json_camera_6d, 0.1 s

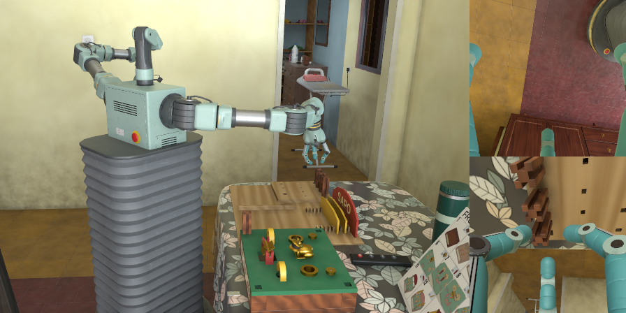R 353 13 1823, 15 89 44, -83 -13 54, 40, tips 0 -28 147, 24 14 146, -24 14 147. L -470 -278 2158, -1 95 30, 73 22 -65, 142, tips 0 82 147, 71 -41 147, -71 -41 147. Base. Camera 737, 1 -95 -30
{"right": {"position": [0.353, 0.013, 1.823], "rotation": [-0.530, 0.446, -0.721, -0.835, -0.128, 0.536], "gripper": 0.040, "thumb": [0.000, -0.028, 0.147], "index": [0.024, 0.014, 0.146], "middle": [-0.024, 0.014, 0.147]}, "left": {"position": [-0.470, -0.278, 2.158], "rotation": [0.681, -0.213, 0.700, 0.732, 0.216, -0.646], "gripper": 0.142, "thumb": [0.000, 0.082, 0.147], "index": [0.071, -0.041, 0.147], "middle": [-0.071, -0.041, 0.147]}, "base": [0.000, 0.000, 0.000]}

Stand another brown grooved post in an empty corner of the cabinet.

{"right": {"position": [0.378, 0.030, 1.871], "rotation": [-0.624, 0.430, -0.652, -0.761, -0.147, 0.632], "gripper": 0.040, "thumb": [0.000, -0.027, 0.146], "index": [0.024, 0.014, 0.147], "middle": [-0.024, 0.014, 0.147]}, "left": {"position": [-0.471, -0.278, 2.159], "rotation": [0.681, -0.213, 0.701, 0.732, 0.216, -0.646], "gripper": 0.142, "thumb": [0.000, 0.082, 0.147], "index": [0.071, -0.041, 0.147], "middle": [-0.071, -0.041, 0.147]}, "base": [0.000, 0.000, 0.000]}
